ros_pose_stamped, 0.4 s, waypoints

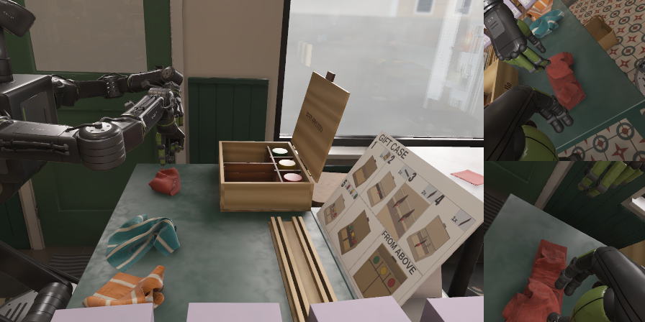R 445 63 889, -5 -22 -98, 22 95 -22, 28, tips 15 25 125, 24 68 125, 7 68 125, -10 40 66, -21 39 60. L 434 287 905, 0 1 -100, -6 100 1, 34, tips 15 -23 124, 24 -72 126, 6 -72 125, -10 -40 66, -21 -39 60. Base. Camera 591 -1037 1347, 9 92 -38, 100 -8 4
right_pose: {position: {x: 0.4454, y: 0.0632, z: 0.8895}, orientation: {x: -0.111, y: -0.988, z: 0.111, w: 0.013}}
right_gripper: {position: 0.0282}
right_thumb: {thumb_x: 0.0151, thumb_y: 0.0249, thumb_z: 0.1246}
right_index: {index_x: 0.0237, index_y: 0.0682, index_z: 0.1254}
right_middle: {middle_x: 0.0066, middle_y: 0.0681, middle_z: 0.1253}
right_ring: {ring_x: -0.0099, ring_y: 0.0403, ring_z: 0.0659}
right_little: {little_x: -0.0211, little_y: 0.0389, little_z: 0.0596}
left_pose: {position: {x: 0.4340, y: 0.2874, z: 0.9053}, orientation: {x: 0.029, y: -1.000, z: -0.003, w: 0.001}}
left_gripper: {position: 0.0339}
left_thumb: {thumb_x: 0.0150, thumb_y: -0.0227, thumb_z: 0.1245}
left_index: {index_x: 0.0238, index_y: -0.0716, index_z: 0.1258}
left_middle: {middle_x: 0.0062, middle_y: -0.0715, middle_z: 0.1255}
left_ring: {ring_x: -0.0099, ring_y: -0.0401, ring_z: 0.0662}
left_little: {little_x: -0.0215, little_y: -0.0388, little_z: 0.0596}
base: {forward: 0.0000, left: 0.0000, turn_left: 0.000}

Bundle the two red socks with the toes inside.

right_pose: {position: {x: 0.4367, y: 0.0138, z: 0.8845}, orientation: {x: -0.178, y: -0.983, z: -0.033, w: -0.002}}
right_gripper: {position: 0.0281}
right_thumb: {thumb_x: 0.0151, thumb_y: 0.0235, thumb_z: 0.1245}
right_index: {index_x: 0.0237, index_y: 0.0697, index_z: 0.1254}
right_middle: {middle_x: 0.0066, middle_y: 0.0696, middle_z: 0.1253}
right_ring: {ring_x: -0.0099, ring_y: 0.0404, ring_z: 0.0655}
right_little: {little_x: -0.0212, little_y: 0.0391, little_z: 0.0592}
left_pose: {position: {x: 0.4341, y: 0.2878, z: 0.9055}, orientation: {x: 0.029, y: -1.000, z: -0.003, w: 0.001}}
left_gripper: {position: 0.0342}
left_thumb: {thumb_x: 0.0150, thumb_y: -0.0224, thumb_z: 0.1245}
left_index: {index_x: 0.0237, index_y: -0.0719, index_z: 0.1256}
left_middle: {middle_x: 0.0067, middle_y: -0.0716, middle_z: 0.1254}
left_ring: {ring_x: -0.0099, ring_y: -0.0401, ring_z: 0.0665}
left_little: {little_x: -0.0209, little_y: -0.0390, little_z: 0.0593}
